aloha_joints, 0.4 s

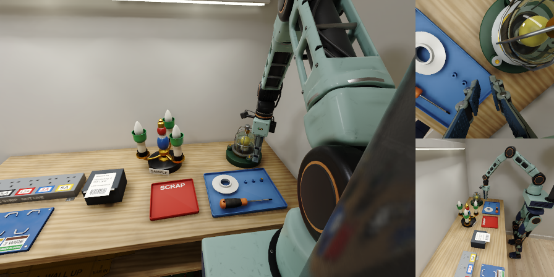R joints 10 50 -5 92 6 38 -77, 555 -125 96, 0 0 -100, 86 -51 0, 22. Torso joints 453. Base. Camera -87 187 580, 85 -13 -51, -14 -99 2
[0.171, 0.876, -0.086, 1.612, 0.105, 0.655, -1.343, 0.16, 0.453, 0.000, 0.000, 0.000]

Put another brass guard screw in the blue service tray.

[0.041, 0.932, -0.254, 1.500, 0.303, 0.745, -0.823, 0.16, 0.453, 0.000, 0.000, 0.000]
